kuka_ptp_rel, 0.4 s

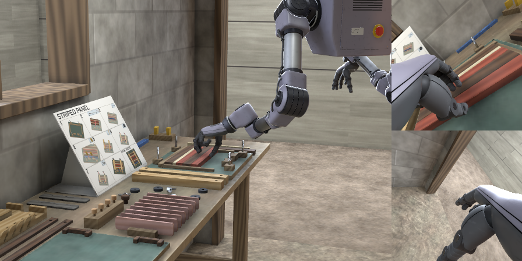R joints 6 20 122 17 -90 10, 480 -339 237, 0 0 -100, 100 0 0, 96, tips 15 -12 123, 26 105 124, 5 106 125, -16 106 122, -40 102 103. L joints -37 16 106 -46 -49 88, 273 441 54, 18 22 -96, -62 -73 -28, 34, tips 15 -23 125, 23 -71 125, 5 -72 125, -11 -40 66, -27 -38 59. Torso joints 582. Base. Camera -1778 1347 597, 90 -38 -20, -39 -92 1

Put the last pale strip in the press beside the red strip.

R: PTP_REL {A1 0.08, A2 0.03, A3 -0.05, A4 0.03, A5 0.00, A6 -0.01}
L: PTP_REL {A1 0.42, A2 1.52, A3 5.39, A4 8.45, A5 2.56, A6 -13.51}
L: GRIP(22.2)
L: SET_thumb({thumb_x 0.0, thumb_y -6.4, thumb_z 0.1})
L: SET_index({index_x -0.1, index_y 5.4, index_z 0.0})
L: SET_middle({middle_x 0.0, middle_y 6.9, middle_z 0.0})
